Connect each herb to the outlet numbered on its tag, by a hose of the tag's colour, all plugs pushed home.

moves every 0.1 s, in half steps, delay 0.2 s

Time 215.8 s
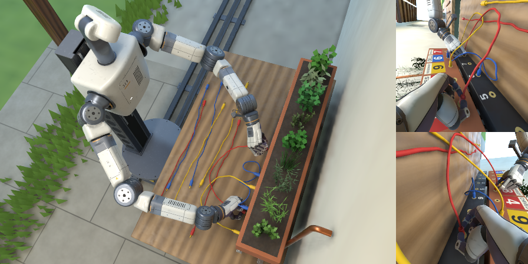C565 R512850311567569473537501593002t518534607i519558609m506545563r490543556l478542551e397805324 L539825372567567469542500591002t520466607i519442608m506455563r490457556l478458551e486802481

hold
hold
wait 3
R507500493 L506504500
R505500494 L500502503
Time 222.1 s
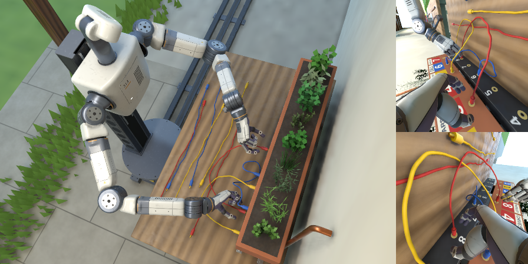C565 R504843313574555460532523592052t515509624i523575626m506578625r490540566l478539559e383801317 L531817376580553471544482588053t515491624i523424625m506423625r490459567l479461560e487800488

R499500504477494493500t500510500m500496500 L497502500507504480500t500490500i500503500m500504500
R499500504476494494500t500501500 L499504501509504481500t500499500i500502500
R497502503474494493500t500507498i500494498m500493498r500500498l500500499 L499502501509504481500t500494499i500506499m500506499r500500498l500500498
R499500501475496491500t500502500i500498500m500498500r499500500l501500500 L499502501507504480500t500498500i500501500m500501500r500500499l500500499
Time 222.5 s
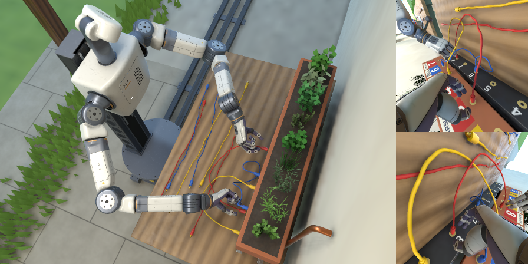C565 R504842314578542454530539587031t515522624i523568626m506568625r490540566l478539559e380801317 L531817376587541473542469585031t515478624i523432625m506432625r490459567l479461560e487800488

R499502504477496493500t501510498i500495499m500496498r500500499l500500499 L500502500507504480500t500489498i500504499m500504499r500500498l500500499
R499500504477494493500t500501501i500503501m500503501r500500501l500500501 L500504500509504481500t500498500i500497500m500498500r500500501l500500501
R499500504476494494500 L499504501509504481500
R499500501476494494500m500503501 L499502501509504478500i500497501
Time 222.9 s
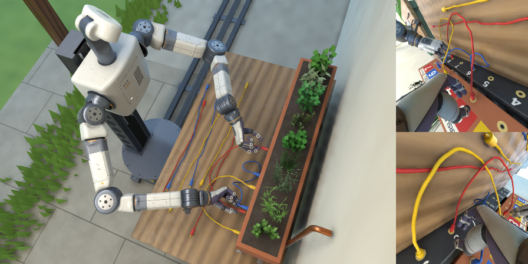C565 R503842315582529451530552580021t516529623i523564625m506565624r490540565l478539559e378801316 L531817376591530472539458582021t515471623i523436625m506435625r490459565l479461559e487800488

R500502503477496493500i500501500 L499504501509504478500
R499504501478496494500 L499504499508502483500
R501508501486496495500 L501510499505502488500
R503514497491498498500 L501518499
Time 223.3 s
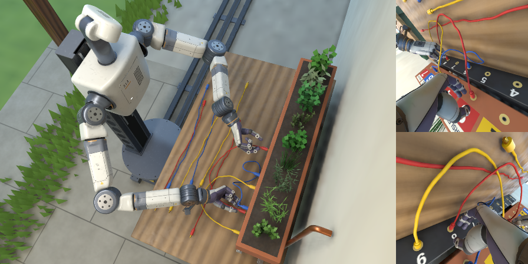C565 R503842315585517450530563572027t515526624i523567625m506567625r490540566l478539560e377803317 L531817377594518471534448578026t515474624i523433626m506433625r490459566l479461560e487800488

R504522496 L506522500501500499500
R504524496 L507522498
R503524494 L505522497
R503522494t500506500i500495500m500495500 L504524498t500496501i500506500m500504501
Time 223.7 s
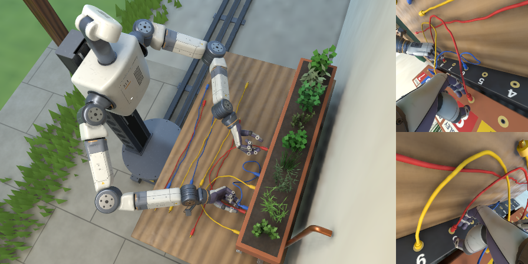C565 R504846314585514450530566569027t515526624i523567625m506567625r490540566l478539560e378805318 L532821376594516471533446577026t515474624i523433626m506433625r490459566l479461560e486802488

R504514496 L503516500
R501508499i500495500m500495500 L501508499t500495500i500506500m500505500
Rt500505500i500495500m500495500 Lt500494500i500506500m500506500
Rt500504500i500495500m500495500 Lt500494500i500506500m500506500
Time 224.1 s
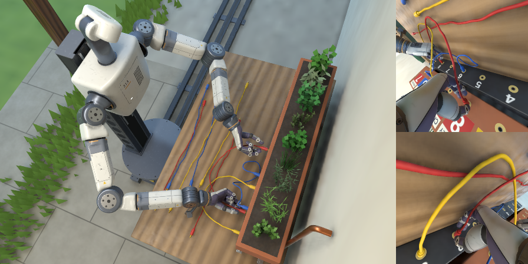C565 R505849313585514450530566569017t515531625i523563625m506563625r490540566l478539560e379805318 L532824376594516471533446577019t515470625i523438626m506436626r490459566l479461560e486804487

Rt500505500i500495500m500495500 Lt500495500i500506500m500505500
Rt500505500i500495500m500495500 Lt500494500i500507500m500506500
Rt499505500i500495500m500500499 Lt500494500m500506500
Rt499505500i500494500m500501500 Lt500498499i500503499m500502499
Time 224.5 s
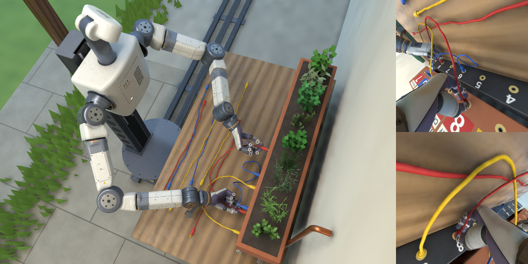C565 R505849313585515450529566569007t516536625i524557626m506558626r490540566l478539560e379805318 L532824376594517471533446577006t515464625i524445626m506443626r490459566l479461560e486804487

R503496500t500503499i500498499m500497499 L501496501t500489497i499507498m500507497r500500499l500500499
R503494500t501510496i499495498m500492498r500500498l501500498 L503492500t500488496i499507498m500508497r500500497l500500498
R507494498t502516494i498492497m499488496r500500497 L506492500t500487496i498507498m499509497l500500497
R510496495t502517494i498492497l501500497 L511496499t500486496m499509496r500500497
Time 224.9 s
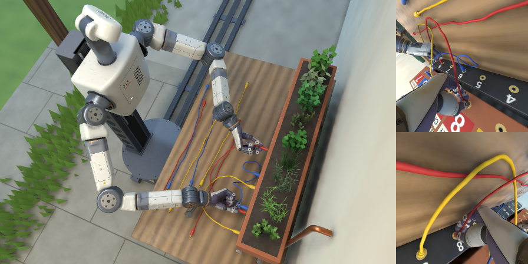C565 R505848313585515450529566569001t515540624i524553625m507558626r490540566l479539559e379805318 L532824376594517471533446577000t516462625i524450626m507444627r490459565l479461559e486803487

R512498495t502518494i498492497m499488495r500500497 L517500499t501485495i498506498m499510495r500500497l501499498
R515500492t502519492i498491496m499486493r500500497l500500498 L518504498t501484495l501499498
R514502491t503520491i497491496m499485493r500500497l500500498 Lt501483494i498506498m499511495r500500497l500499498
Rt503520491i497490496r500500497l500500498 L517506499t501482493r500499498l500500498
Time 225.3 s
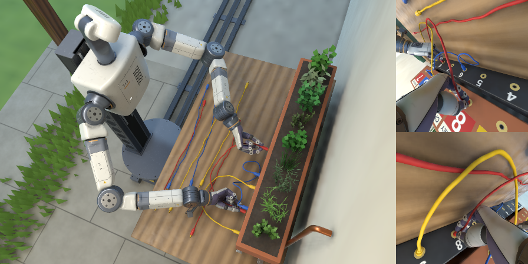C565 R505848314585515450529566570000t515542624i524552625m506558627r490540562l479539556e380805318 L533823376594516471534446577000t515462625i523452625m507443627r490459562l479460556e486803487

Rm500484492r500500497l500501498 Lt502481493i498507497m499512494r499499498l500500498
Rl500501498 Lt502480492m499513494
Lt502479492i498507497r500499498l500499499
Rr500501498l500501498 Lt502478491m499514493l500499499
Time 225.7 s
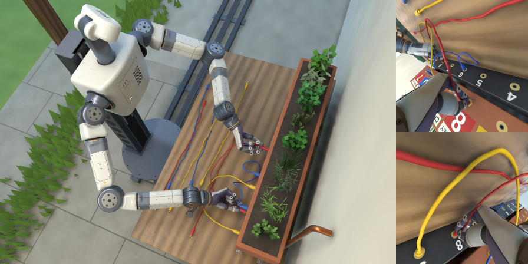C565 R506848314586515450529566570000t516544623i525551625m506559627r490540559l479540553e380805318 L533823375594516470534446577000t515461625i523455624m506443627r490459559l479460553e486803487

R509502490 L514508499t502477491i497506497
R508500485 L514510496t503476490i497507497m499515493r500499499l500500499
R510500482r499502499l500501499 L517512496t503475489r499499498
R517500481 L522512496
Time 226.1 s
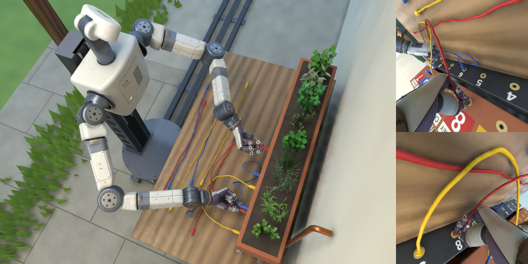C565 R506848314586515451529565570000t516544623i525551625m506559627r491541557l478541551e380804318 L533823375594516470533446577000t514461625i522455624m505444627r490458558l478459552e486803487

R524502479 L529512494
R528502477 L536514492
R530502476 L539514495
R526502477 L541514499t503481493i499506498m502513494l500499499
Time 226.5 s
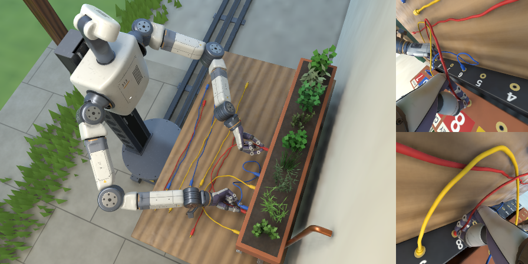C565 R506847312586515451529566570000t516545623i525551625m507560627r490542556l478542551e382804318 L534823375594516470534446577000t514459624i522455624m504444627r489457556l478459552e486803486

R524500479 L540512498t502486495i499503498m502511495r500500501l501500500
R526498483 L534510493t502489497i499502499m502510496r500501502l501500501
R526498486 L528510493t501492498i499501500m500509496r500501503l501501502
R528504487 L528514493r500501503l501501503
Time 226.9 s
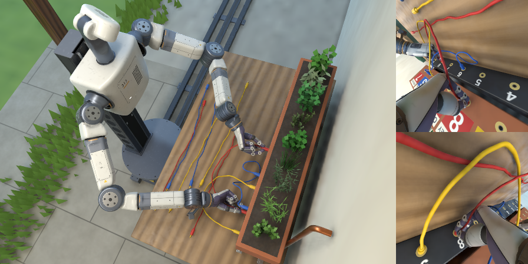C565 R507848312586516451528566570000t516545623i525551625m507561627r490542556l478542551e382803318 L535824375594516470534446577000t514459624i523454624m506442627r490457557l478458551e486803486

L529516494
R526502486 L529514494
L531512495r500501502l500500501
hold
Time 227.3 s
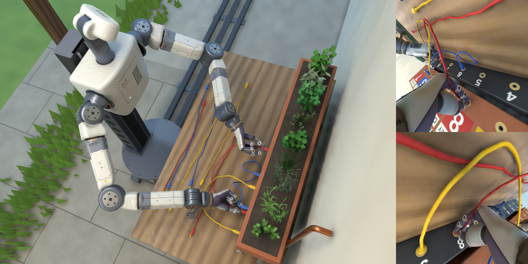C565 R507848312586515451528566570000t516545623i525551625m507561627r490542556l478542551e383803318 L535824375594516470533446577000t515460624i523454624m506442627r490459561l478460555e486803486

hold
R518500489 L521508497
R512500492i496491496m499482492r500501500 L513506498i500501500l501501501
R508502497t501509496i498496498m499488494r500500502l500499501 L508504500t501498499i501496501m500505497r500500501
R504502498t500494500i499507500m500498497r500498506l501498505 L506502500t500507500i501489501m501497498r500500502l500500502
Rt499483501i499514500m500506497r500498505l501497506 L504502501t500513500i501482501m501492498r500500502l500500502
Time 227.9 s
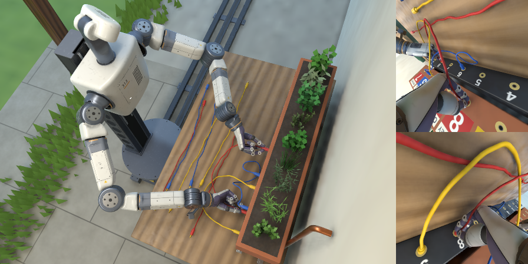C565 R507848312586515451528566570000t516545623i525551625m507561627r490542556l478542551e382803318 L535824375594516471533446577000t515460624i523453625m506442627r490459562l478460555e486803486

Rt499481502i499517501m500507498r500499507l501498506 L503502500500500500500t500515500i501485499m501491498r500500502
Ri500518501m500506499l500499504 Lt500510500i500482499m500492499r500500502l500500502
Rt500494500i499512500m500503500r500500504l500500502 Lt500504500i499492500m500497500r500500502
Rt500499500i500502500m500500501l500500501 Li500497501m500500501
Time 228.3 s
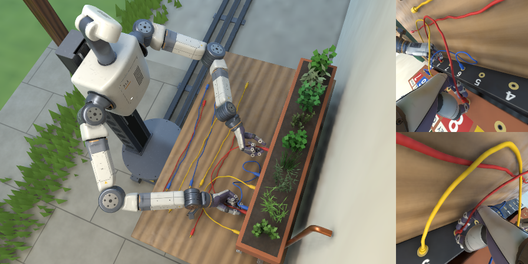C565 R507848312585515450529566570022t515529624i524565625m506567625r490540564l479539558e381804318 L535824375594516471533446577022t515472624i524438625m507433625r490459564l478461558e486803486

R497498500i500498500m500499500 L497498500i500502501l501501501
R491488508i500496500m500499500 L489486503t500499500m500501500
R481476515 L479472508
R477468520 L474460509
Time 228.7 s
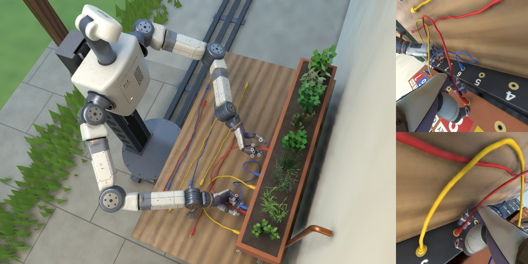C565 R507847312585515450530566569028t515526624i524570625m506568625r490540566l478539559e381804318 L535824375594516471533446577028t515474624i524432625m506432626r490459566l478461559e486803486

R478464518 L476458508
R488476511 L488472505
L496490502
R500500500
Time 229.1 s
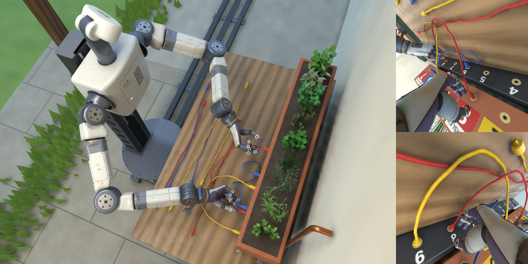C565 R503841315585514450530566569027t515526624i523568625m506568625r490540566l478539559e376803317 L530816377594516471533446577026t515474624i524433625m506433625r490459566l479461560e487801488

hold
hold
Lt500504501i500494501m500504498
Lt500516502i498482502m499516486
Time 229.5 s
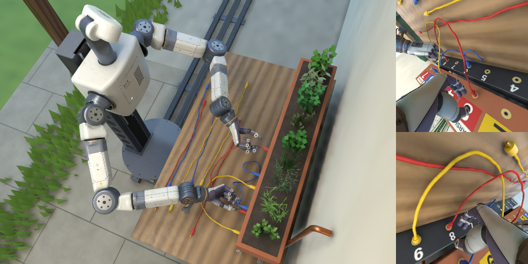C565 R503840316585515450530566569027t515526624i523568625m506568625r490540566l478539559e376803317 L530815377594516471533446577026t515474624i524433625m506433625r490459566l479461560e487800488

Lt500529501i495470501m499521470
Lt500532498i495469497m499518459
Lt500523497i494480496m501508466
Lt500512497i495492497m501503484
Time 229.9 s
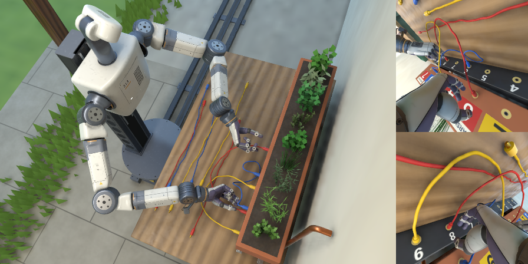C565 R502840316585515450530566569027t515526624i523568625m506568625r490540566l478539559e376803317 L530815377594516471533446577050t515495627i521407628m505452602r490459566l479461560e487800488

Li497496498m501501494
Lm500499497
Lm500499497
Rt500496501i500505502m500496498
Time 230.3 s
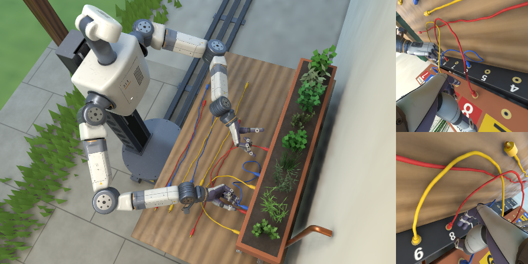C565 R502840316585515450530566569027t515526624i523568625m506568625r490540566l478539559e376803317 L530815377594516471533446577071t515512623i515395624m506458577r490459566l479461560e487800488

Rt500485502i498518503m499484486
Rt500472501i494530501m499477468
Rt501468498i494530497m500482457
Rt501476497i494519496m501493467
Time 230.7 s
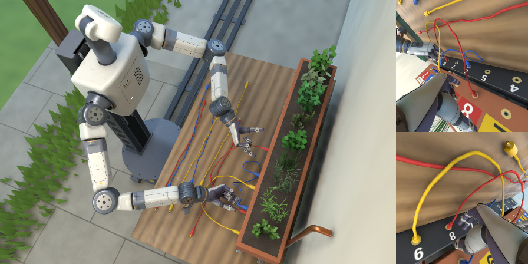C565 R502840316585515450530566569036t515517626i522580628m505556616r490540566l478539559e376803317 L530815377594516471533446577072t515512623i515394623m506457575r490459566l479461560e487800488

Ri497508497m501499483
Rm501500494
hold
hold
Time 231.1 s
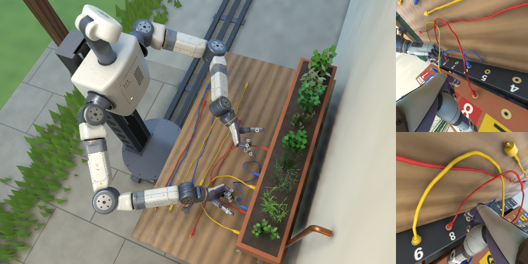C565 R502840316585515450530566569070t515489623i516604624m506543576r490540566l478539559e376803317 L530815377594516471533446577072t515512623i515394623m506457575r490459566l479461560e487800488

hold
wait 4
R483496498t499513502i499486502 L500502503497494500500t500492501i500515502
R463494496t499516500i499482498 L499504507496488502500t500488501i500519497
R439490491501502499500t500514498i500485495 L496508513492482503500t500486501i500516495
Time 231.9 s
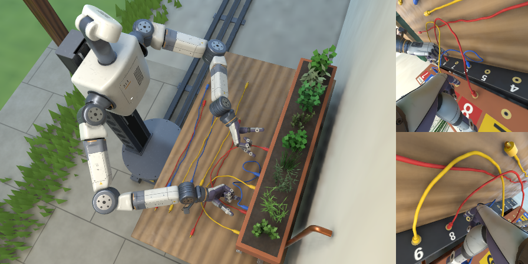C565 R502840316585515450530566569071t516488623i516605624m507543575r490540566l478539559e376803317 L530815377594516471533446577071t515512623i515395624m506457575r490459566l479461560e487800488

R424486489503506500500t500509493i501487484 L497510519486474504500t500489497i501514483
R437486486507514501500t501511486i501489485 L497512521485470505500t500489490i501511486
R458490487513524501500t501510486i501490490 L500512521485470505500t501487483i501510490
R475494486517532502500t501512489i501490497 L504514520486470504500i501509498
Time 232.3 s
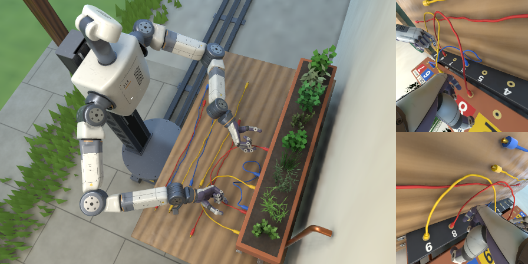C565 R488838313583516446533564569037t516509617i516579611m507543575r490540566l478539559e362799314 L529817381598517487520454586039t515493621i516422610m506457575r490459566l479461560e484807487

R482496484518534500500t501512495i501494500 L507518519486470504500t501489491i501505500
R482498484520534499500i501495500 L507514519485470505500t501490497i501504500
R481502485520534499500t500500499i501496499m500500499r500500499 L504514520485470505500t500498499i500503499m500500499
R481502485520534499500t500498500i500499500r500499500 L505514521488470505500t500498499i501507498m500500497r500500498l500499498
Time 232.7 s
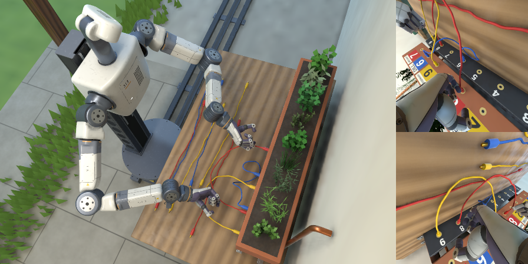C565 R483837310570523433547556568020t517522607i517570608m507543575r490540566l478539559e360802315 L530820386598520504504463593023t516481607i517430608m506457575r490459566l479461560e481812486

R484504485520534496500t500499500r500499500 L507514519488470505500t500499500i500501500m500499500r500501500l500499500
R482504484520534496500t500502500i500501500r500500501 L507514519486470504500m500500501
R482504484520532496500t500504498i501495498m500500499r500501499l501500499 L505516521486470504500t500498500i500502500r500500501l500500501e488514484
R482500484519532493500t500502500i500500499m500500501r500501500l501500500 L505514521486470504500t500498500i499499500
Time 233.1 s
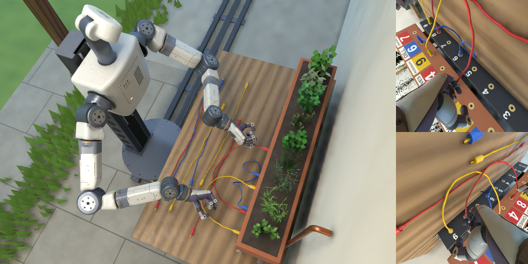C565 R478838306551534421566544561018t517523607i517569608m507543574r490540566l478539559e359807318 L531824391594526524482473595018t517477606i517433607m506456574r490460566l479460559e476817481

R481502485518534492500i499501500 L507514519486470504500
R481502485518534492500i499503501l500500501 L507514519486470506500i499497501
R482504484516534491500 L507514519486470506500
R482504484516534491500 L507514519486470504500i500499500
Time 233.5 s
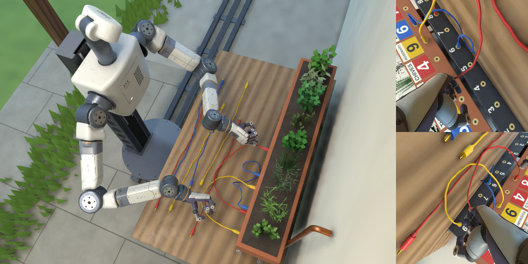C565 R473839302533543416581533549016t517525607i517568607m507543575r490541566l479539559e358812321 L532827396585532541463482591016t517475606i517431608m506457574r490460566l478461560e474820478

R481504485515534489500 L508516521486470504500
R481502485514534491500 L505514521485472505500i500501500
R481502485512534489500 L505514521486470506500i500501500
R482502484512536489500 L504514520488470505500
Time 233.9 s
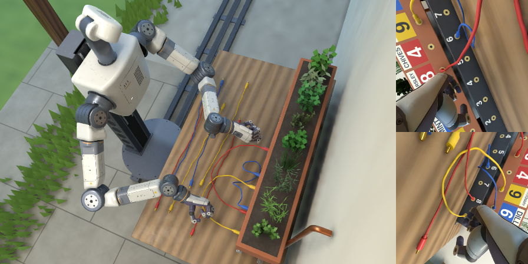C565 R469840299515551416593522530016t517525607i517569608m507543575r490541566l479539560e359817324 L533830401574540554445490583016t517475606i517430608m506457574r490460566l478461560e471822474

R481504483511536488500 L505514518486470504500
R482504484509536487500 L507514519486472504500
R481504485508536488500 L507512519485472505500
R481502485507536490500 L507514522486470506500
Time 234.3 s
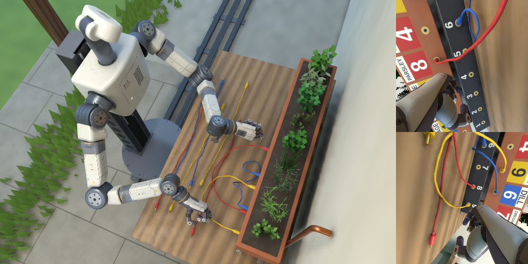C565 R464841296501557418599513510016t517525607i517569608m507543575r490541566l479539560e360821327 L534833405561548563430495571016t517475606i517431608m506457574r490460566l478461560e469822471

R481502485507536490500 L505514521486470506500
R481504485507536490500 L505514521486470504500
R481504485505538491500e522514514 L507514519486470504500
R482502484504538493500 L507514519486470504500e501490487
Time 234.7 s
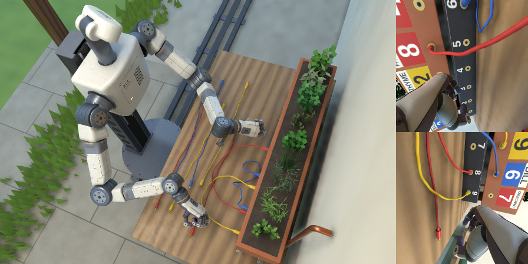C565 R459842293483563424598504481016t517525607i517569608m507543575r490541566l479539560e364827332 L534837410543558569415499553016t517475606i517431608m506457574r490460566l478461560e467822466

R484502485505536494500 L507512519488472505500e509484492
R487502488504528496500 L505510515489478503500e511486497
R490502493503520497500 L503508511492486503500e508490500
R493500496 L500504506496492502500e504494501
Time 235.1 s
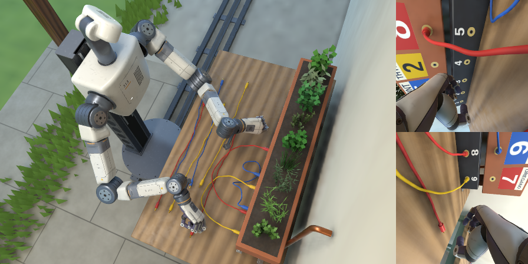C565 R455842290468566433590500457016t517525607i517569608m507543575r490541566l479539560e369829335 L535840414527566571407500536016t517475606i517431608m506457574r490460566l478461560e468820464

R499500499500504500500
R500500500
hold
hold
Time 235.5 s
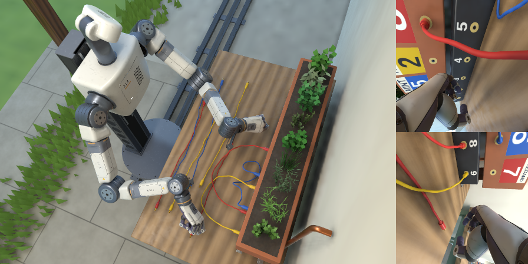C565 R454842290465567435588500453016t517525607i517569608m507543575r490541566l479539560e370829335 L535840415524567570405500532016t517475606i517431608m506457574r490460566l478461560e469819464

hold
R500502500e497494503 L500502500e499494501
Re496488504 Le496488502
Re495482506 Le494484500
R500502500e493480507 Le493482502
Re493476507 Le492476500
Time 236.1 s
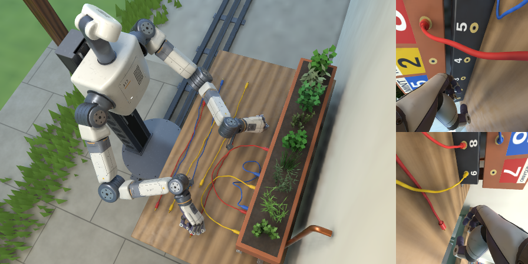C565 R454842290465567434588500453016t517525607i517569608m507543575r490541566l479539560e370828336 L535840415524567570405500532016t517475606i517431608m506457574r490460566l478461560e468818464

Re493470510 Le492472500
Re493468510 Le490470499
Re493468510 Le490468499
Re493468510 Le490468499
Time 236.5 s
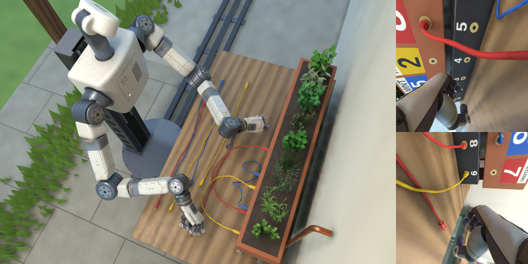C565 R454843290465567434588500453016t517525607i517569608m507543575r490541566l479539560e369821338 L535841415524567570405500532016t517475606i517431608m506457574r490460566l478461560e466811464

Re495468512 Le491466498
Re496466510 Le490466496
Re496466510 Le490464496
Re498466511 Le491464495
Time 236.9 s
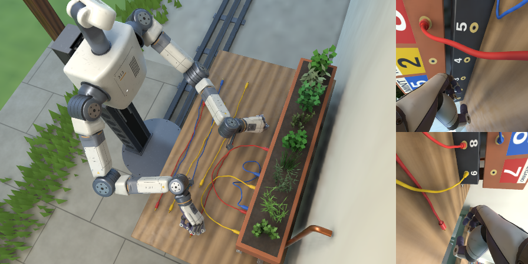C565 R454843290465567434588500453016t517525607i517569608m507543575r490541566l479539560e368816340 L535840415524567570405500532016t517475606i517431608m506457574r490460566l478461560e465806464

R500500500e499470510 L500498500e491466495
Re499474507 Le494472495
R500498500e499480504 Le496480496
Re499486504
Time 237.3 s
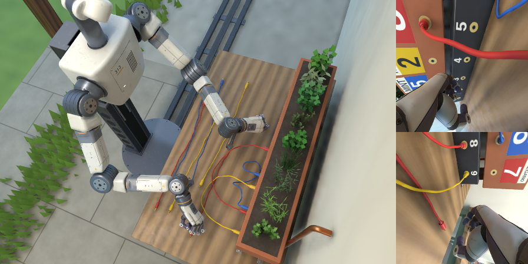C565 R454843290465567434588500453016t517525607i517569608m507543575r490541566l479539560e368809342 L535840415524567570405500532016t517475606i517431608m506457574r490460566l478461560e463798462

hold
hold
hold
hold
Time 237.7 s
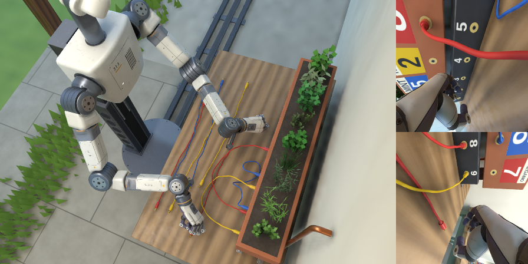C565 R454843290465567434588500453016t517525607i517569608m507543575r490541566l479539560e368806343 L535841415524567570405500532016t517475606i517431608m506457574r490460566l478461560e462795462

L489500506e504502514
L474500511e506508529
L453504520e497524543
L436504526
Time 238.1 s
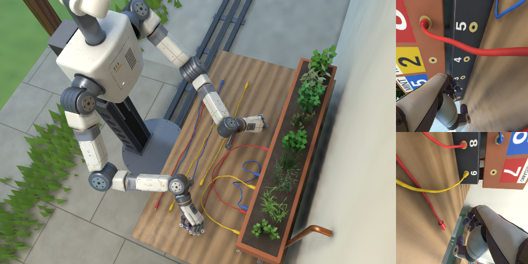C565 R454842290465567434588500453016t517525607i517569608m507543575r490541566l479539560e368806343 L533841416524567570405500532016t517475606i517431608m506457574r490460566l478461560e463796465

L429506531
L432504528
L447504523
L464504516
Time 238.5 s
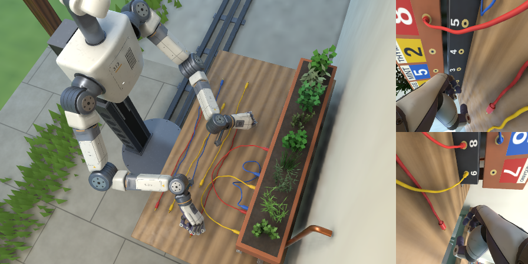C565 R454842290465567434588500453016t517525607i517569608m507543575r490541566l479539560e368806343 L521842421524567570405501533016t517475606i517431608m506457574r490460566l478461560e460802473

L482502508
L494500500501500501500
hold
hold
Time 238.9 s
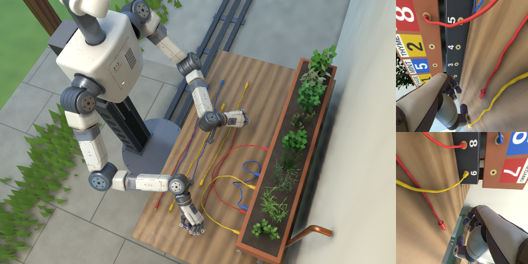C565 R454842290465567434588500453016t517525607i517569608m507543575r490541566l479539560e368806343 L514842424524567570405500532016t517475606i517431608m506457574r490460566l478461560e457806478

hold
hold
R501514501500496500500 L500516500t501495500i501505500
R501532501500494500500 L499532499
R501550501500492500500 L500550497i501505500
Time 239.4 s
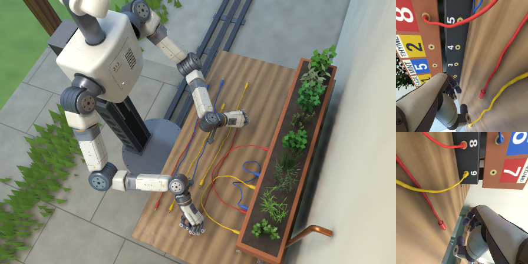C565 R454843290465567434588500453016t517525607i517569608m507543575r490541566l479539560e367806343 L514842424524567570405500532016t517475606i517431608m506457574r490460566l478461560e457806477

R501556501500490500500 L500558497
R501552501 L499554499500502500500t500499500i500501500
R500538500t501505500i501495500 L499538499t500501499i500503499m500500499r500500499
R501522501 L501520499t500498500i500505500m500500501r501500500
